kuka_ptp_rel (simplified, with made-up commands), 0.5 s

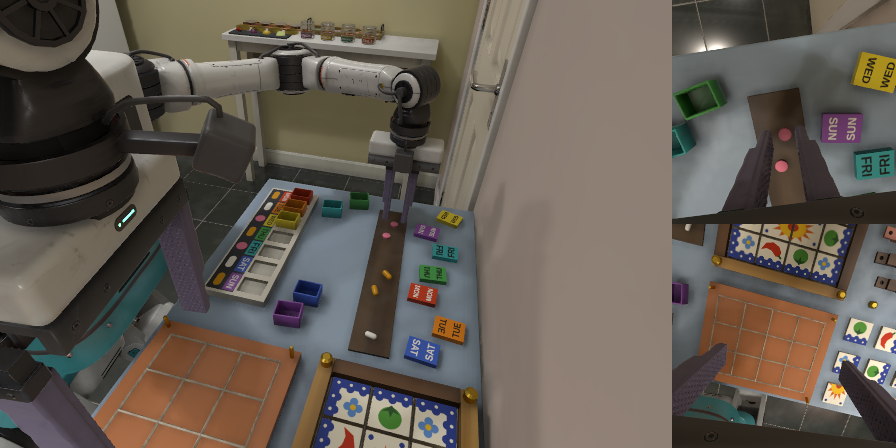R joints 122 52 -83 119 -55 108 -107, 318 -208 224, 0 0 -100, 0 -100 0, 128. L joints 85 47 -78 86 -94 98 -58, 519 288 35, -1 0 -100, 99 -11 -1, 26. Torso joints 245. Base. Camera 474 -357 504, -9 78 -62, 99 14 3

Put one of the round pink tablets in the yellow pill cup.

L: PTP_REL {A1 -0.90, A2 -0.08, A3 -0.31, A4 0.02, A5 -0.54, A6 -1.01, A7 0.04}
